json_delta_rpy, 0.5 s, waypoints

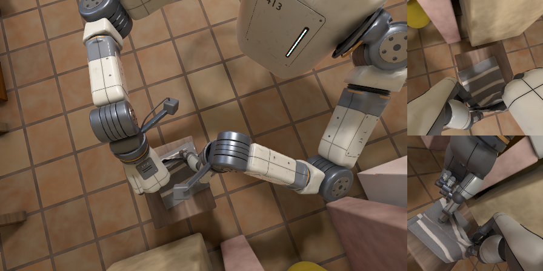R 513 -51 436, 19 -22 -96, 32 94 -15, 0, tips 15 42 125, 22 53 126, 2 47 126, -13 47 121, -28 49 110. L 436 -11 423, 3 -74 -67, -33 -64 69, 0, tips 15 -38 125, 17 -52 126, 6 -45 63, -10 -43 56, -22 -42 51. Camera 431 51 977, -12 -10 -99, -60 80 -1

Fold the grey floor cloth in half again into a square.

{"right": {"position": {"x": 2.0, "y": 3.9, "z": -6.0}, "rotation": {"roll": -1.3, "pitch": 0.1, "yaw": 0.0}, "thumb": {"thumb_x": 4.2, "thumb_y": 31.8, "thumb_z": -16.5}, "index": {"index_x": -3.3, "index_y": -20.8, "index_z": -9.5}, "middle": {"middle_x": 2.4, "middle_y": -9.1, "middle_z": -5.1}, "ring": {"ring_x": 0.0, "ring_y": -0.1, "ring_z": -0.1}, "little": {"little_x": 0.1, "little_y": 0.0, "little_z": 0.0}}, "left": {"position": {"x": 2.0, "y": 3.9, "z": -6.0}, "rotation": {"roll": -0.1, "pitch": 0.1, "yaw": -0.2}, "thumb": {"thumb_x": 3.8, "thumb_y": -34.3, "thumb_z": -16.8}, "index": {"index_x": 6.8, "index_y": 31.5, "index_z": -17.6}, "middle": {"middle_x": 0.0, "middle_y": 0.2, "middle_z": 0.6}, "ring": {"ring_x": -0.4, "ring_y": 0.4, "ring_z": -0.1}, "little": {"little_x": 0.7, "little_y": 0.9, "little_z": 0.3}}}
